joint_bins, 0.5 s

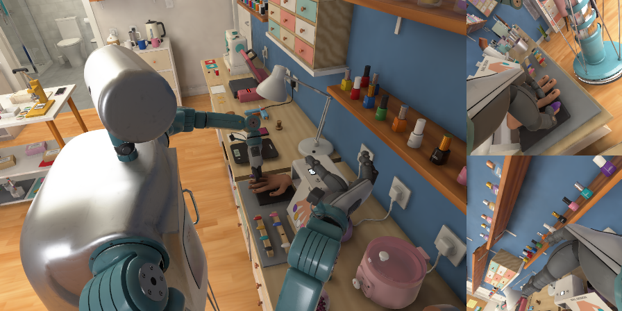R joints 33 16 -13 131 48 -56 96, 471 -46 482, 11 98 14, 99 -9 -9, 96, tips 15 -12 123, 21 106 124, 4 106 125. L joints 32 65 -40 75 -72 76 82, 393 423 66, 1 2 -100, 1 100 2, 12, tips 18 -26 111, 18 -63 107, 7 -43 70. Torso joints 347. Base. Camera 203 -489 863, 9 80 -59, 98 -18 -9

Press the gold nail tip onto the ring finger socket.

128 128 128 128 128 128 128 255 128 128 128 128 128 128 128 128 128 70 177 142 230 140 27 140 24 128 123 124 128 127 128 128 129 131 128 128 128 128
